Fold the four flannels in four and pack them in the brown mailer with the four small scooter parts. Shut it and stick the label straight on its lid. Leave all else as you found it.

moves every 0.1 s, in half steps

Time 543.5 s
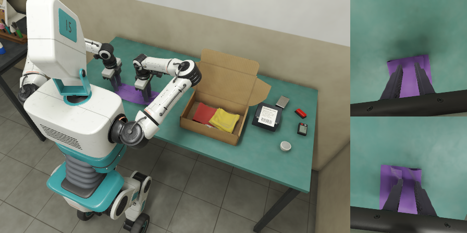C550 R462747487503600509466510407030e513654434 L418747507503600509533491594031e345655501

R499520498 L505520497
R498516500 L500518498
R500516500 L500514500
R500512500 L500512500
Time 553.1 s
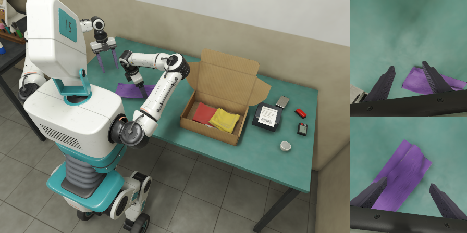C550 R452741498513597521551512415110e502653441 L405732531509598480589501545071e336664503

R485502505506466493500e492492500 L485496503490534498500
R485502505506466493500 L487496503492534498500
R485502505506466491500 L487500503490534498500
R485504503506466491500 L489498504490534498500
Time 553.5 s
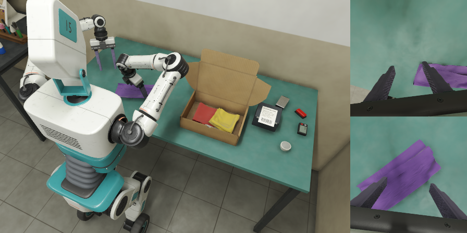C550 R449742499512595529572512432110e500652442 L402731532504596471598502520071e340666504

R487504503506466491500 L489498502490534498500
R489504504504466491500 L490498500492534498500
R489504504504466491500 L494498501490534498500
R489504504506466493500 L496498499490532498500
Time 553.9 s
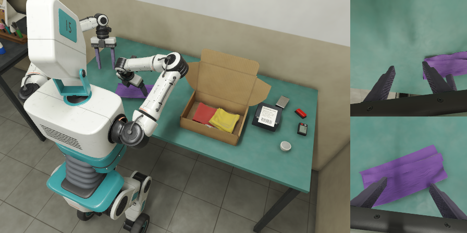C550 R446742500510593536588508453110e500652442 L400731532498593464600500494071e346668505

R491504504506468493500 L498500500494520499500
R493504502506468491500
R493504502506466491500
R493504502504466491503
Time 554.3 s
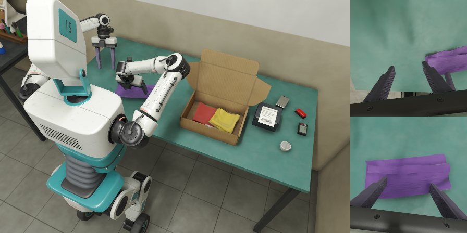C550 R445743500506591542597504477110e502652441 L400731532496593462599500489071e348669506

R495506503504466493500
R498506501506468493500
R498508501503480495500e505498497
R498512500500494498500e495500503
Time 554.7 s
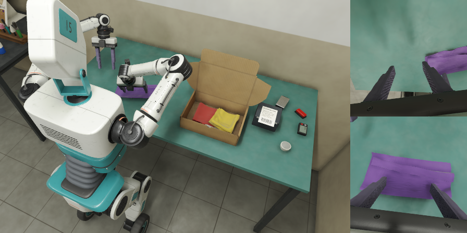C550 R444745501502589545600500496113e504652440 L400731532496593462599500489071e348669505

R500518500 Le499492498
R500522500
R500522500
R500522500
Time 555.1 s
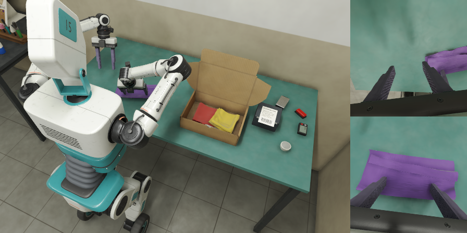C550 R444750500502589545600500496113e503654441 L400731532496593462599500489071e348668505

R500516500
R500510500
R500506500500500500497
hold
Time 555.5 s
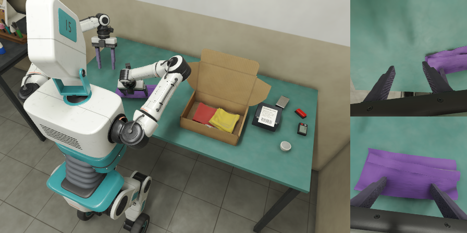C550 R444751501502589545600500496113e503656442 L400731532496593462599500489071e348668505

R499504496
R498504491
R494504484
R491504479
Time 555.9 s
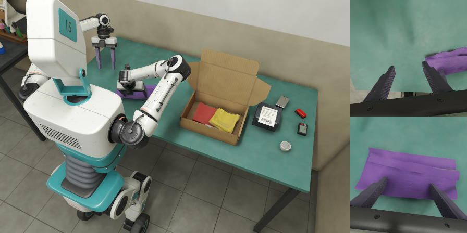C550 R443751499502589546600500496110e503655442 L400731532496593462599500489071e348668505

R490504475
R489504471
R488504466500500500503
R486504466
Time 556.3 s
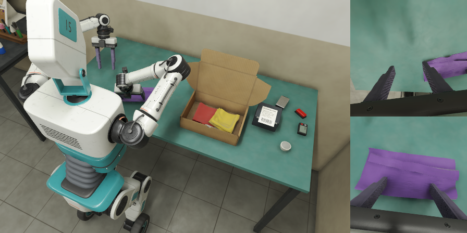C550 R440751493502589546600500496110e502655442 L400731532496593462599500489071e348668505

R488504466498500500500
R489504469
R488504472498500500497
R490504475
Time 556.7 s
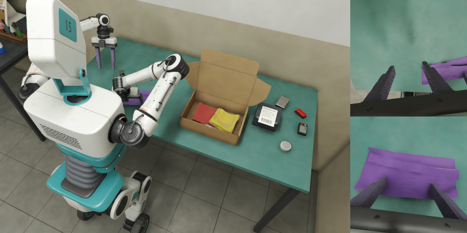C550 R438751487502589546600500496113e501654443 L400731532496593462599500489071e348668505

R492504482
R495504486498500500496
R498506491
R501506496498500500503
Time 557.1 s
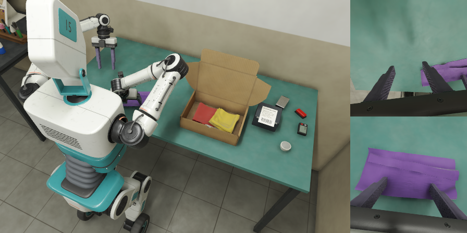C550 R437751485502589546600500495109e500654443 L400731532496593462599500489071e348668505

R501508496
R501510496
hold
hold
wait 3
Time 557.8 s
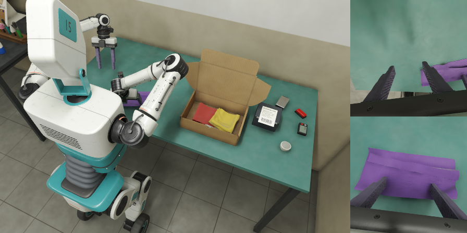C550 R437751485502589546600500496111e500654443 L400731532496593462599500489071e348668505

L517508471
L534514442500502500500
L541516434
L539516439500502500500
